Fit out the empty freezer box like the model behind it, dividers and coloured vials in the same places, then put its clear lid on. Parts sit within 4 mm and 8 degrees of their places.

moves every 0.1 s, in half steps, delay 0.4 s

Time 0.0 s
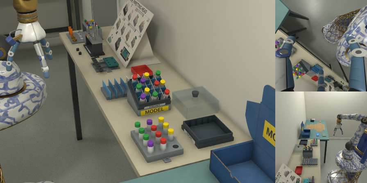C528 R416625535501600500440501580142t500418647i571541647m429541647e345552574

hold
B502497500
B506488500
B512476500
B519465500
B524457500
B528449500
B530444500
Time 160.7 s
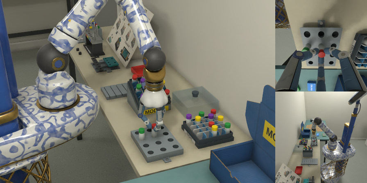C528 R512683538500600500599500484015t500486646i514509646m487508646e474568588

R586452490i484490490m515491491
R595470488
R599486487t500513494
R599498487
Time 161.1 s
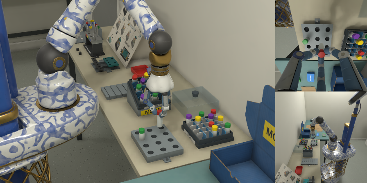C528 R521668537500600500599500484014t500486646i515508646m487508646e471566589

R597508488
R589516490
R557528493
R523536496e521528498
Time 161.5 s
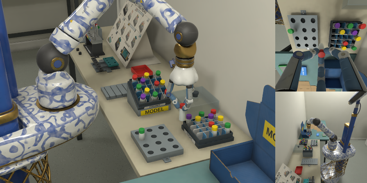C528 R541663535499600500599501484014t500486646i514508646m487507646e483575586

R504526499
Rt500509496i489493494m510494495
hold
hold
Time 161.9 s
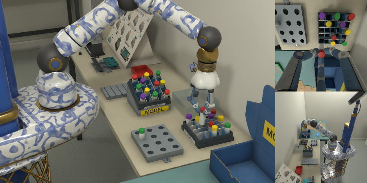C528 R553669533499600500599501484014t500486646i514508646m487507646e492584582

R496518498
R495534497
R495540497
R497540500
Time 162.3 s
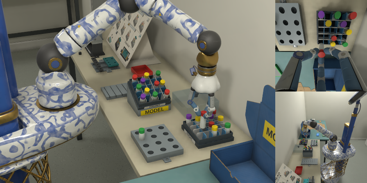C528 R553670533500600500599500484015t500485647i515508646m487508646e492585582

R500544500
R500548500
R500542500
R500530500
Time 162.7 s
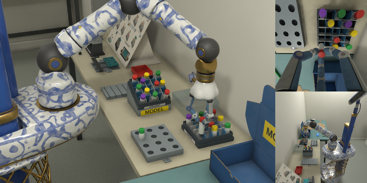C528 R552678533500600500599500484015t500485647i515508646m487508646e494587582

R500518500
hold
hold
hold
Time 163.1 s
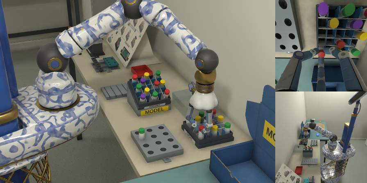C528 R552687533500600501599500484015t500485647i515508646m487508646e496591581

Rt500507497i492494496m508496496
Rt500502499i497498499m503499499
Rt500499500i501500500m499500500
Rt500499500i501501500m499500500
Rt500498500i501501500m498501500
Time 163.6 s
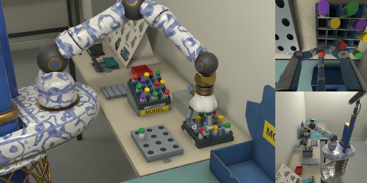C528 R552687533500600500599500484015t500485647i515508646m487508646e496591581

Rt500498500i502501500m498501500
Rt500494500i504503500m496503500
Ri503502500m496502500
Ri501501500
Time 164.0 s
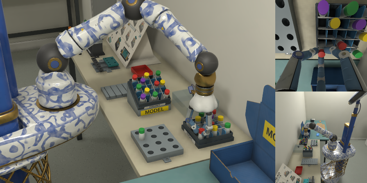C528 R552687533500600500599500484019t500483647i517509647m485508646e496591581

Rm498501500
R500494500
R500472500e493490504
R493450501e485478507
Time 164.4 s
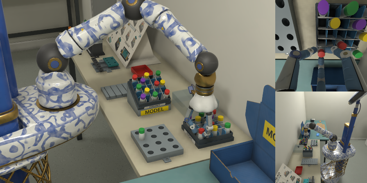C528 R552687533500600500599500484028t500478647i520511647m482511646e496591581

R457450502e469458516
R419462503e453440522
R396480504e444436521
R389492505501498502500e442440518
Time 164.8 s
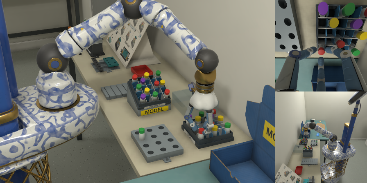C528 R552682533500600500599500484029t500477647i519511647m481511646e494589582

R387498506e442444512
R385498506500498503500e440446509
R383500504e439448505
R389504505e442456499
